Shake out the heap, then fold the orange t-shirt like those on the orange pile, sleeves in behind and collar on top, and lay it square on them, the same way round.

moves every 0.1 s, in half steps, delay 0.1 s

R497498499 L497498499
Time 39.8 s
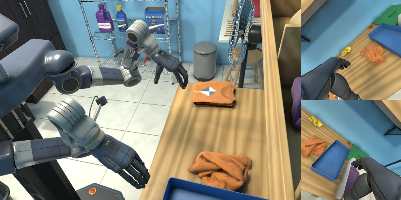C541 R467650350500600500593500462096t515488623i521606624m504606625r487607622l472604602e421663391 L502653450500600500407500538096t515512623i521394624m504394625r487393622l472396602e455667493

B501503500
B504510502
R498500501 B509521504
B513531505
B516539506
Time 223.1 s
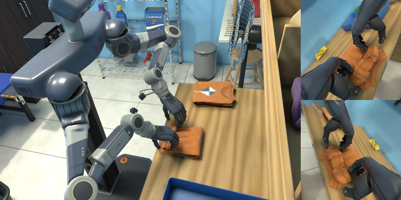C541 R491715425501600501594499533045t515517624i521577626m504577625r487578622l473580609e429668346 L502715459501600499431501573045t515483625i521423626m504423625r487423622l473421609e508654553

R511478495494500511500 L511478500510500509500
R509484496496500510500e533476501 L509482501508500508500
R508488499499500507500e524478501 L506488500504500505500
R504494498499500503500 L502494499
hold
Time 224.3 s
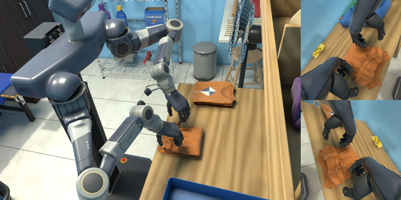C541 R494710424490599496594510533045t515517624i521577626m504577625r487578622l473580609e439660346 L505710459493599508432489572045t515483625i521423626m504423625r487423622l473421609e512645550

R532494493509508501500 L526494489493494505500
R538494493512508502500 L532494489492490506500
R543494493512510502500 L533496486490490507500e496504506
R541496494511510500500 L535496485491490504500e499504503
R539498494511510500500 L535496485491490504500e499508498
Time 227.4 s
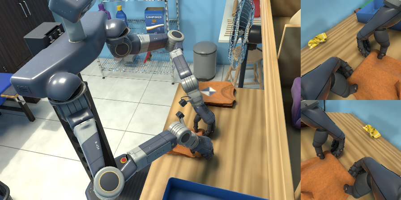C541 R526725420486597521598512514026t515524625i521564626m504567625r487567622l472569609e447671354 L533725446477597488419488558025t516475625i521435626m504433625r487435622l472431609e511658545

R503500497t500506500i500493500m500495500r500495500l500495500 L504500500t499493499i500507499m500505500r500506500l500505500
R503500497t500506499i500493499m500495500r500494500l500495500 L503500501t499494499i500506500m500505500r500506499l500505500
R503498497t500506499i500492499m500495500r500494500l500495500 L503500503t500495500m500505500r500506499l500505500
R504498498t499507499i500492499m500495500r500494500l500495500 L505500502t500495500i500505500m500505500r500506500l500505500
R504500498t499505500m500495500r500494500l500495500 L505498502t499494500i500507500m500505500r500505500l500505500
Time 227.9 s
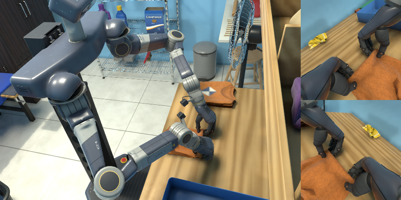C541 R528725419486597521598512514012t516530624i521556626m504559625r487559622l472562609e448671354 L534725447477597488419488558012t516468625i521442626m504441626r487444621l472439609e512658545

R503500497t499505500i500493499m500495500r500494500l500494500 L504498500t499493499i500508499m500506499r500505500l500505500
R503498497t500507500i500493499m500495500r500494500l500494500 L504500500t499492499i500509498m500506499r500506500l500505500
R503498497t500504499i499493498m500494500r500494500l500494500 L503500503t499495499i500509497m500506499l500506500
R501500497i499496499m500494500r500494500l501494500 Lt499496499i499504499m500505500l501506500
Rm500493499l501495500 L501500502i499504499m500506500l501505500
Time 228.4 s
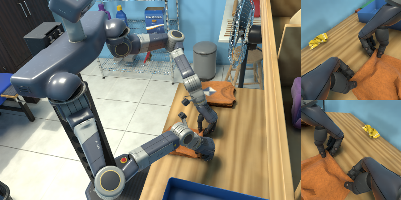C541 R529725419485597521598512514007t516531626i522553626m504553626r487550622l472553609e448670355 L536725447477597488419488558005t516467626i522447626m504447626r487452622l472447609e512657545

Rt499512497i499494498m500498498 Lm500506500
Rt500520495i499490496m500497497 Lt499488497i499508497m500503498
Rt501527492i499487495m501496497 Lt500479494i499512496m501504497
Rt501526491i499487495 Lt501472490i498515494m501506495
Rt501527491i498487495m501494497 Lm501507496
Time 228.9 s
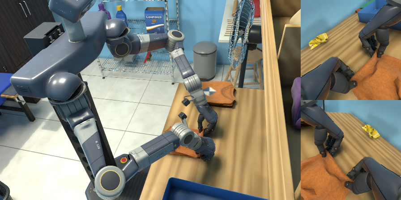C541 R529725419486597521598512514004t516532626i522551626m504551626r487547622l473549609e448670355 L536725447477597488419488558003t517466626i522447627m504448626r487453622l473451609e512657545

Ri497486494m500493496
hold
Rm500493497
Li500516494
R499500498
hold
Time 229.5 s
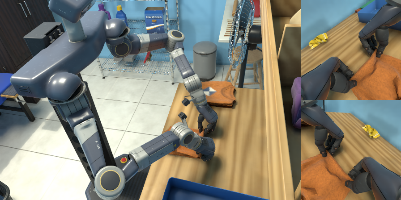C541 R529725419486597521598512514003t516534625i519553626m503551626r487547622l473549609e448670355 L536725447477597488419488558002t516465625i520447626m504448626r487453622l473451609e512657545

hold
R497488499 L498488501
R497474499e506482493 L496474502501500502500
R499460498501500502500 L497462503
R497452499 L497454503501500502500e506470504
R497448499499498503500 L497448503502500504500e508462503
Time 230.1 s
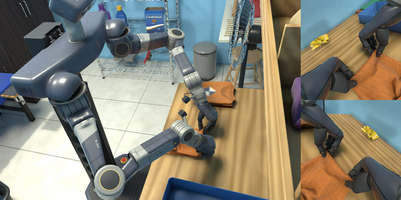C541 R529720418485596522598512514003t515534625i519553626m503551626r487547622l473549609e449667353 L536720447476596488419488558002t516465625i521448626m504448626r487453622l473451609e512655545

R497448497500500504500 L496448502
R497448497501500502500 L496448502
R496448500 L494448502499500498500
R496448500499500498500 L495448504
R496446500498500496500e505470491 L495448504499500498500e499470503
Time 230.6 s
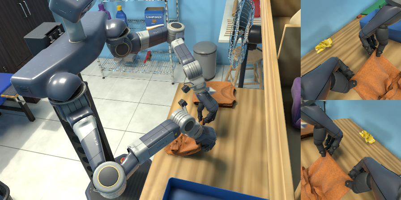C541 R528706418483596522598514515003t515534625i519554626m503551626r487547622l473549609e451661352 L535706447476596488419487557002t516465625i521448626m504448626r487453622l473451609e513647547

R494446500 L496448502e503466501
R493448499499500498500 L496448502500500496500
R496448500498500496500 L494448502
R495448498498500496500 L494448502499500498500
R496448500 L496448502498502496500
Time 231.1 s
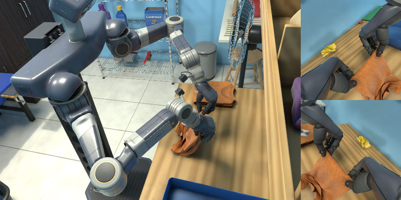C541 R528692419487597521598511514003t515534625i519554626m503551626r487547622l473549609e452654350 L535692447478597488419489557002t516465625i521448626m504448626r487453622l473451609e513639548

R496446500498500496500e505470496 L499448503
R497448499498500494500e503470497 L499448503500500496500e496470502
R497448499500500494500e504474498 L499448503500500494500e498468501
R497446499500500494500e504474498 L498448501498500494500e497474503
R499448498498500494500 L500448500498500494500
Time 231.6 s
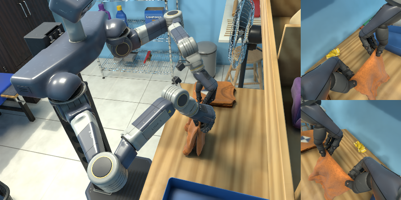C541 R528680419490597520599507514003t516535625i519554626m503551626r487547622l473549609e453647349 L535680447482597487419492558002t516465625i521448626m504448626r487453622l473451609e513631548

R501448497498500494500 L501448502500500494500
R502448499498500494500 L503450501500500494500
R500454500498500496500 L503454501498500494500
R499460498500500496500 L503458501498500496500e497476497
R499468498 L501468502500500496500e497480499
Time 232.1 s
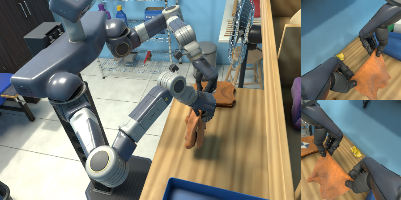C541 R529665418496598519599502514003t516535625i519554627m503551626r487547622l473549609e455640349 L535665447487598485418498558002t516465625i521448626m504448626r487453622l473451609e512626548

R499478498499500498500 L500478500
R499488498
R497494499499500498500 L499496503
hold
R497498499
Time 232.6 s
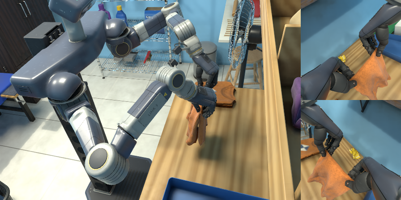C541 R529660418497598519599500515003t516535625i519554627m503551626r487547622l473549609e455638349 L536660447489598485418500557002t516465625i521448626m504448626r487453622l473451609e512623548

hold
hold
hold
hold
hold
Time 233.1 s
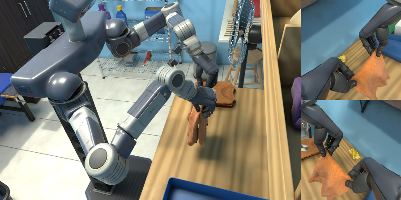C541 R529660418498598519599500515003t516535625i519554627m503551626r487547622l473549609e455638349 L536660447489598485418500557002t516465625i521448626m504448626r487453622l473451609e512623548

hold
hold
hold
hold
hold
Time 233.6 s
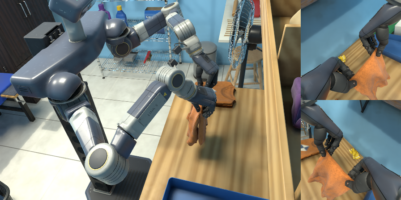C541 R529660418498598519599500515003t516535625i519554627m503551626r487547622l473549609e455638349 L536660447489598485418500557002t516465625i521448626m504448626r487453622l473451609e512623548

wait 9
B500506501
B500517504
B500529507
B500540509
B499549510
